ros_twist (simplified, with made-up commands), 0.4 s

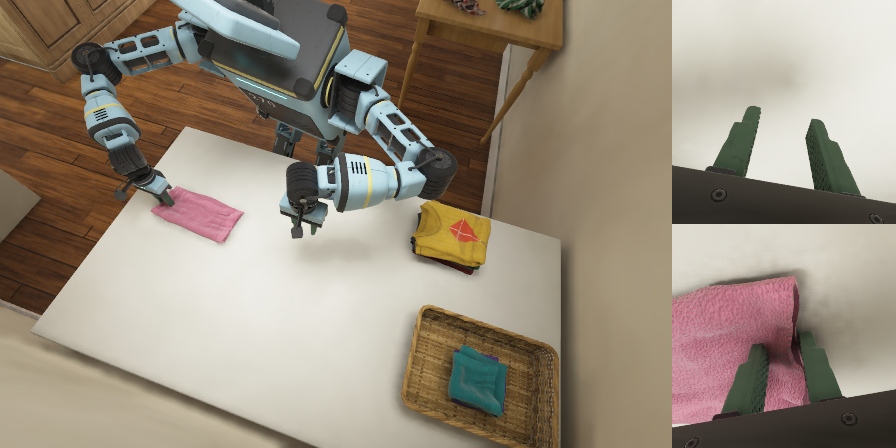R 503 -213 16, -1 12 -99, 6 -99 -12, 27. L 436 288 176, 1 0 -100, 12 -99 0, 40. Base. Camera 776 510 969, -43 -17 -88, -45 89 5

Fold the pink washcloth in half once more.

right_twist: {linear: {x: -0.001, y: 0.013, z: 0.000}, angular: {x: 0.12, y: 0.01, z: 0.00}}
right_gripper: {position: 0.016}
left_twist: {linear: {x: 0.000, y: 0.000, z: 0.000}, angular: {x: 0.00, y: 0.00, z: 0.00}}
left_gripper: {position: 0.040}
cmd_vel: {linear: {x: 0.000, y: 0.000}, angular: {z: 0.000}}
